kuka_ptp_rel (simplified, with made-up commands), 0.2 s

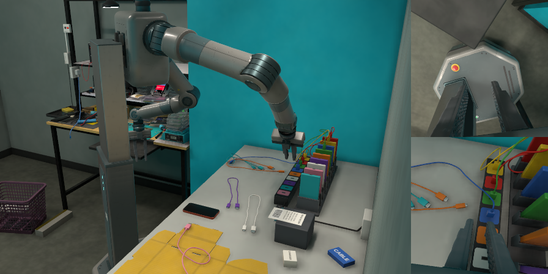R joints 72 67 -116 99 75 -15 -3, 578 -388 944, 43 38 -82, 66 -75 0, 22. L joints 40 -11 143 112 152 81 124, 85 328 736, -4 -23 -97, 99 -16 0, 40. Torso joints 938. Base. Camera -393 -1644 1605, 38 86 -35, 91 -41 0

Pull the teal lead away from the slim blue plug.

R: PTP_REL {A1 -6.82, A2 1.94, A3 6.06, A4 7.07, A5 -13.82, A6 -0.94, A7 9.21}
L: PTP_REL {A1 0.06, A2 0.00, A3 -0.03, A4 -0.04, A5 -0.08, A6 -0.08, A7 0.07}
